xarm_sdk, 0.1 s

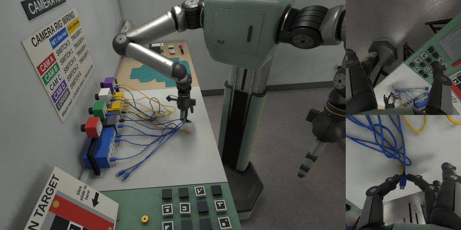R 245 -170 88, 0 0 -100, -93 -38 0, 11, tips 0 -15 144, 23 86 141, 0 14 146, -23 78 145. L 403 393 332, 1 0 -100, 99 -15 1, 126, tips 0 76 145, 23 -101 131, 0 -74 146, -23 -103 129. Base. Camera 923 345 791, -59 -52 -62, -63 78 -5
right.set_servo_cartesian([244.9, -169.5, 88.5, -180.0, 0.2, -67.8])
right.set_gripper_position(73)
right.move_thumb(0.0, -14.6, 144.1)
right.move_index(23.0, 86.1, 141.2)
right.move_middle(0.0, 13.9, 145.9)
right.move_ring(-23.0, 78.2, 145.2)
left.set_servo_cartesian([403.2, 392.5, 332.2, 179.2, 0.0, 81.6])
left.set_gripper_position(850)
left.move_thumb(0.0, 75.5, 144.6)
left.move_index(23.0, -101.0, 130.6)
left.move_middle(0.0, -74.2, 146.4)
left.move_ring(-23.0, -102.5, 129.2)
base.move(0.0, 0.0, 0.0)

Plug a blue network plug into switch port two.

right.set_servo_cartesian([258.2, -165.2, 92.0, -180.1, 0.2, -77.6])
right.set_gripper_position(0)
right.move_thumb(0.0, -1.2, 138.3)
right.move_index(23.0, 80.9, 144.0)
right.move_middle(0.0, -7.7, 135.9)
right.move_ring(-23.0, 77.7, 145.4)
left.set_servo_cartesian([403.2, 392.5, 332.5, 179.2, 0.0, 81.6])
left.set_gripper_position(849)
left.move_thumb(0.0, 75.9, 144.6)
left.move_index(23.0, -103.3, 129.2)
left.move_middle(0.0, -74.1, 146.1)
left.move_ring(-23.0, -102.9, 129.5)
